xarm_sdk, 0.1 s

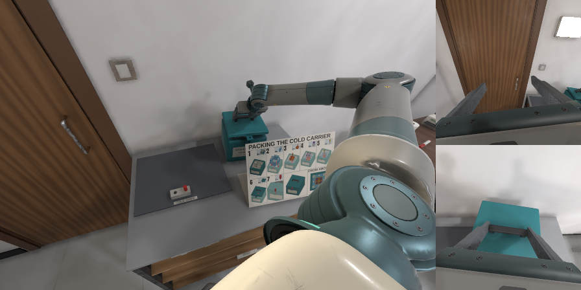R 602 -639 1053, 52 -33 -79, -52 -85 0, 104. L 437 471 1554, 89 -36 -27, -32 -93 20, 128. Base. Head -40 44. Camera 117 -53 1569, 55 -46 -70, -64 -77 0
right.set_servo_cartesian([601.6, -638.5, 1053.0, 179.8, -38.1, -31.5])
right.set_gripper_position(688)
left.set_servo_cartesian([436.5, 471.4, 1554.4, 144.2, -70.2, 15.4])
left.set_gripper_position(850)
base.move(0.0, 0.0, 0.0)
head.move(-39.7, 44.0)

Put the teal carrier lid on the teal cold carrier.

right.set_servo_cartesian([601.1, -637.4, 1046.3, 180.4, -38.1, -31.4])
right.set_gripper_position(622)
left.set_servo_cartesian([436.2, 471.5, 1554.4, 144.2, -70.3, 15.4])
